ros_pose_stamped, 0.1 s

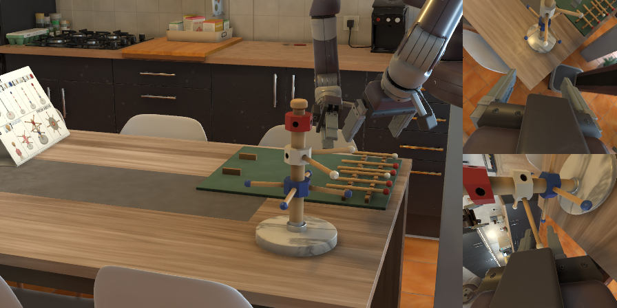R 368 -205 968, 31 82 -49, 1 -51 -86, 30. L 453 179 1099, 5 -62 -79, -100 -8 0, 94. Base. Camera 1072 1366 1445, -26 -92 -29, -96 27 -1
right_pose: {position: {x: 0.3679, y: -0.2051, z: 0.9683}, orientation: {x: -0.859, y: 0.074, z: -0.138, w: 0.487}}
right_gripper: {position: 0.0296}
left_pose: {position: {x: 0.4531, y: 0.1792, z: 1.0991}, orientation: {x: 0.695, y: -0.640, z: 0.241, w: 0.221}}
left_gripper: {position: 0.0940}
base: {forward: 0.0000, left: 0.0000, turn_left: 0.000}

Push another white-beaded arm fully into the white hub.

right_pose: {position: {x: 0.3612, y: -0.2136, z: 0.9651}, orientation: {x: -0.868, y: 0.083, z: -0.139, w: 0.470}}
left_pose: {position: {x: 0.4528, y: 0.1790, z: 1.0993}, orientation: {x: 0.695, y: -0.640, z: 0.242, w: 0.221}}
